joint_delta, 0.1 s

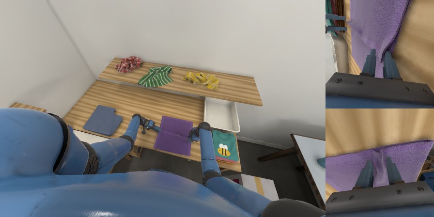R joints -6 8 76 14 -87 -87, 463 -122 825, -6 24 -97, -100 -4 6, 32. L joints 16 18 44 51 -84 -31, 479 149 816, 1 -80 -60, -1 60 -80, 21. Torso joints 801. Base. Camera 101 17 1716, 56 14 -82, 24 -97 0

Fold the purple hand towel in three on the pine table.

R501497532497472506500 L519508490493491487500
